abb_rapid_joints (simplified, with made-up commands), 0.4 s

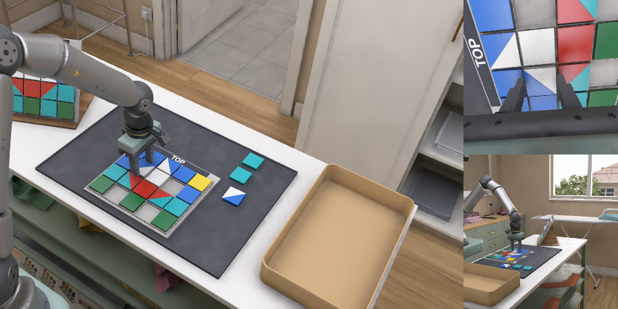R joints -34 34 -36 110 28 44 73, 519 51 900, 0 0 -100, -100 1 0, 45. Torso joints 508. Base. Camera -135 -557 1818, 63 33 -70, 53 -85 7
MoveAbsJ [-34.3,34.1,-35.9,110.2,28.1,44.5,73.3], v10, fine, tool0;
g_MoveTo 45.2;
Set_torso [507.9];
Set_base [0.0,0.0,0.0];

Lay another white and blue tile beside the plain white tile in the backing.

MoveAbsJ [-34.1,34.2,-35.6,110.3,28.1,44.3,72.8], v10, fine, tool0;
g_MoveTo 59.2;
Set_base [0.0,0.2,0.0];
